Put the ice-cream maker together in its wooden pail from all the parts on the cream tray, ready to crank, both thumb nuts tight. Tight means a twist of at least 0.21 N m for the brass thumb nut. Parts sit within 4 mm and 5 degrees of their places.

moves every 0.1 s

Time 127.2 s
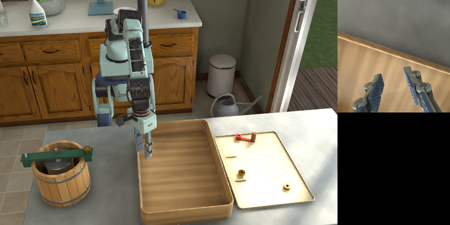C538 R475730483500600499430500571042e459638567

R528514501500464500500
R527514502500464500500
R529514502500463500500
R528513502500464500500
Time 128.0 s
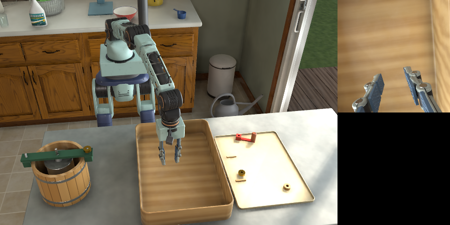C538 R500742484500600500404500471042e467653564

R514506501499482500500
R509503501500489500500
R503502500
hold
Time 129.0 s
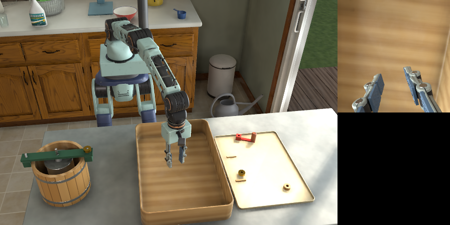C538 R504744485500600499411499453042e469656564

B500511500
B500515500
B500518500
B500521500
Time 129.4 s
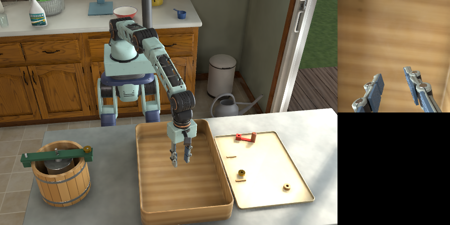C538 R510744485500600499411499454042e475656565

B500525500
B501528500
B501531500
B500533500
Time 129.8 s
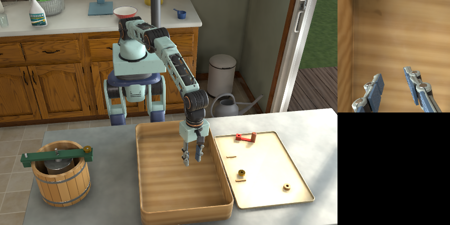C538 R522744487500600499411499453042e487656566

B500535500
B500536500
B500537500
B501538501
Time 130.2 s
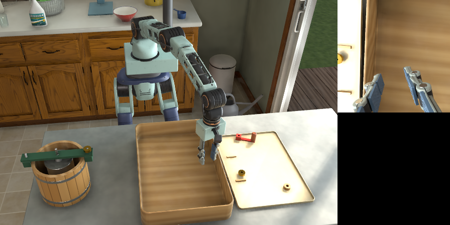C538 R538744489500600499411499454042e503656568

B501537501
B500537500
B500536500
B500535500
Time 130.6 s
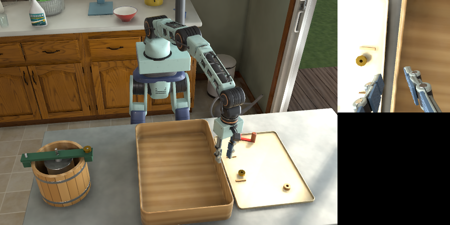C538 R554744491500600499412499453042e520656570

B500532500
B501530500
B501528500
B500524500
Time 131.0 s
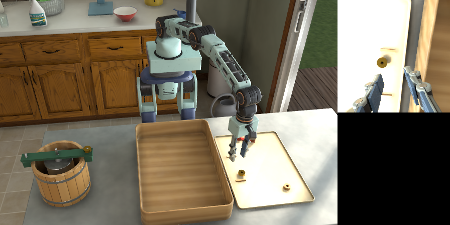C538 R568744493500600499412499453042e533656572

B500521500
B500518500
B500514500
B500510500
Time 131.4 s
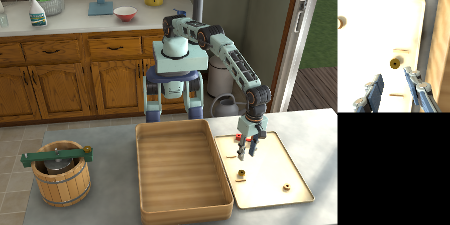C538 R576744494499600499412499453042e541656573

B500506500
hold
hold
hold
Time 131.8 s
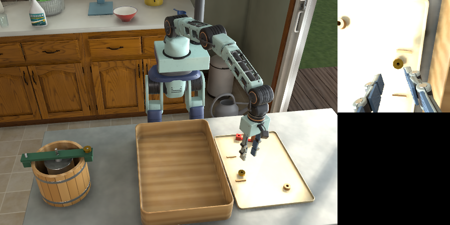C538 R578744495500600499412499453042e543656574

hold
hold
R499505500
R498512500
R497522500
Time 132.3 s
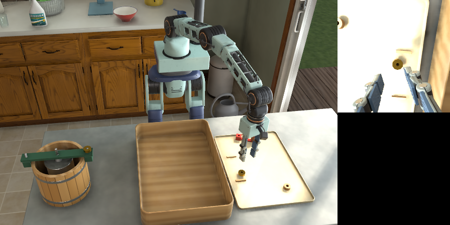C538 R577747495500600499412499453042e542657573

R496529499
R496529499
R497524499
R498517500
